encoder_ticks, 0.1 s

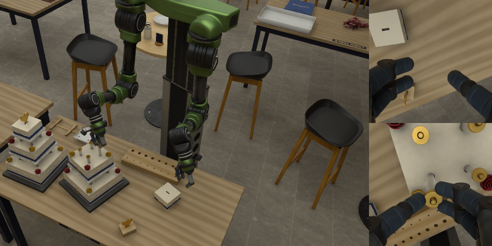R joints -15 3 114 33 -98 125, 462 -64 1035, 1 -5 -100, -16 -99 5, 11, tips 0 -14 144, 12 13 146, -12 15 146. L joints 22 -15 131 -29 -88 -137, 350 389 1031, 0 0 -100, 31 95 0, 38, tips 0 28 145, 12 -27 146, -12 -27 147. Torso joints 768. Base. Camera 1208 977 2293, -61 -44 -66, -64 77 7
1877,2085,3349,2428,935,3467,11,0,-14,144,12,13,146,-12,15,146,2301,1883,3537,1715,1046,491,38,0,28,145,12,-27,146,-12,-27,147,768,0,0,2048

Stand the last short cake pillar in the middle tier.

1878,2070,3322,2426,969,3443,0,0,-4,141,12,4,143,-12,6,143,2301,1883,3537,1715,1046,491,38,0,29,145,12,-27,146,-12,-27,146,768,0,0,2048
